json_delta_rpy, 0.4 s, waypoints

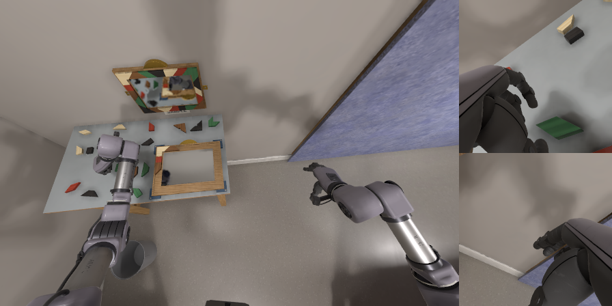R 396 -305 140, 0 0 -100, 100 0 0, 96, tips 15 -12 123, 26 105 124, 5 106 125, -16 106 122, -40 102 103. L 444 573 40, 0 0 -100, 30 -95 0, 26, tips 15 -18 108, 23 -75 110, 5 -43 74, -11 -40 66, -27 -37 60. Base. Head 4 65. Camera 220 4 759, 42 3 -91, 7 -100 0

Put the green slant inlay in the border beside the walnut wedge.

{"left": {"position": {"x": 10.2, "y": 4.3, "z": -23.3}, "grip": 0.18, "thumb": {"thumb_x": 0.0, "thumb_y": -6.0, "thumb_z": 0.0}, "index": {"index_x": -1.1, "index_y": 6.8, "index_z": 0.0}, "middle": {"middle_x": 0.0, "middle_y": 0.1, "middle_z": 0.0}, "ring": {"ring_x": -0.2, "ring_y": 0.1, "ring_z": -0.6}, "little": {"little_x": 0.0, "little_y": 0.0, "little_z": 0.1}}}
